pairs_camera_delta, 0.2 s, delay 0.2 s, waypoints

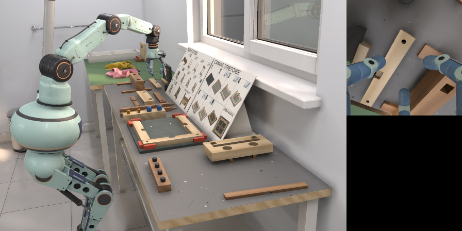R -113 -265 2310, 5 94 33, -96 13 -24, 58, tips 0 -37 146, 32 19 147, -32 19 146. Base. Camera 585, -5 -95 -32

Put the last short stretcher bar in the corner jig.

position x=+1 y=+0 z=+0 rotation rx=+0.0 ry=+0.1 rz=+0.0 grip=+1 thumb thumb_x=+0 thumb_y=+0 thumb_z=+0 index index_x=+0 index_y=+0 index_z=+0 middle middle_x=+0 middle_y=+0 middle_z=+0 | base forward=+0 left=+22 turn_left=+0.0
